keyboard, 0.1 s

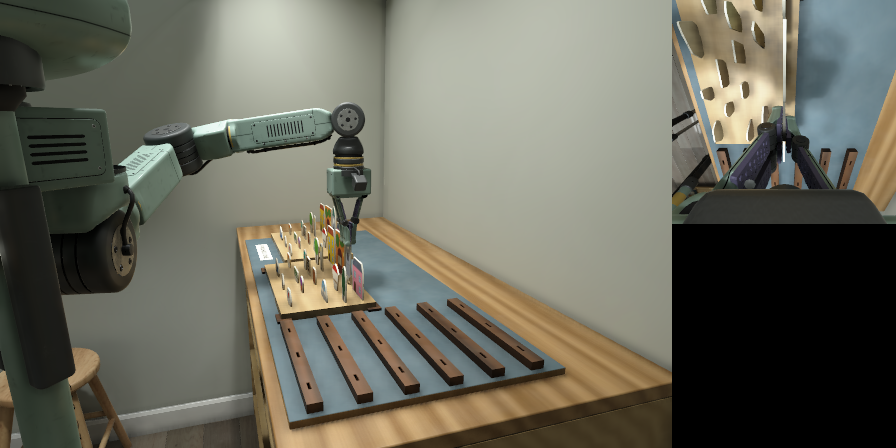R 25 232 869, 0 100 0, 96 0 27, 2. Base. Camera 369, 0 23 97, 100 1 0

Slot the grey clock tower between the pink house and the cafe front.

> f1 x2
